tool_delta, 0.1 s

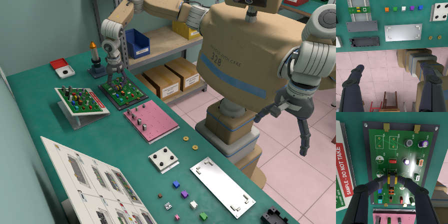R -252 742 989, 0 100 0, 80 0 60, 17, tips 0 -16 146, 0 17 146. L 309 496 444, 0 100 0, -59 0 81, 126, tips 0 75 146, 0 -74 147. Base. Camera 787, 0 68 73, 100 0 0

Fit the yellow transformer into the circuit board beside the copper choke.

R500500502500500500485t500508497i500488496 L500500500500500500500 B500500500
